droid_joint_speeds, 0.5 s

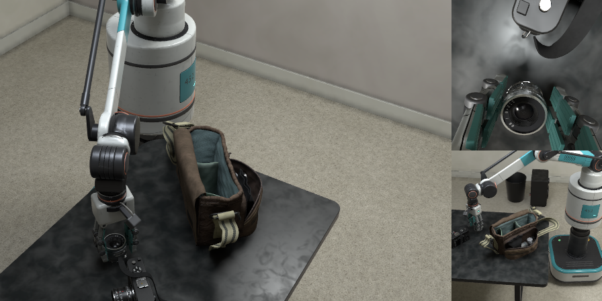R joints 71 72 118 0 90 151, 303 -795 49, 0 0 -100, -67 -75 0, 56. Torso joints 88. Camera 889 -1733 1204, -26 74 -62, 93 37 5

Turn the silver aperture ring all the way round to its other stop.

[0.00, 0.01, 0.01, 0.00, 0.00, -0.16, 0.45, 0.000]
